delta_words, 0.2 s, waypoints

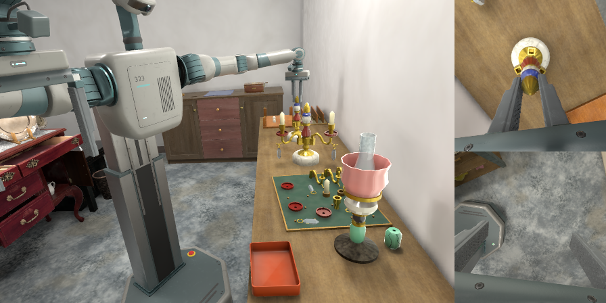R -298 152 392, 0 100 0, -61 0 -79, 128. L 386 349 1603, 0 100 0, -87 0 50, 25. Base. Camera 594, -3 37 93, 100 9 0

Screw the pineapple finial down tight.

R right 1 L left 1 down 3 cw 39 close 25 B500500500
